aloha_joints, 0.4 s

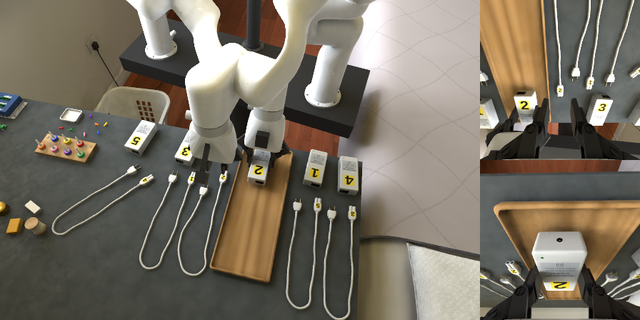R joints 42 48 25 80 -45 50 -103, 446 240 809, 33 5 -94, -15 99 0, 49. L joints -18 17 40 110 -13 57 37, 557 161 906, 0 0 -100, 16 -99 0, 32. Camera 925 386 1566, -50 -22 -83, -39 92 -1
[-0.312, 0.304, 0.698, 1.918, -0.230, 0.996, 0.651, 0.36, 0.726, 0.844, 0.444, 1.399, -0.791, 0.875, -1.796, 0.55]

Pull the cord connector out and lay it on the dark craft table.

[-0.297, 0.316, 0.690, 1.754, -0.215, 1.151, 0.618, 0.36, 0.725, 0.859, 0.438, 1.407, -0.801, 0.846, -1.785, 0.45]
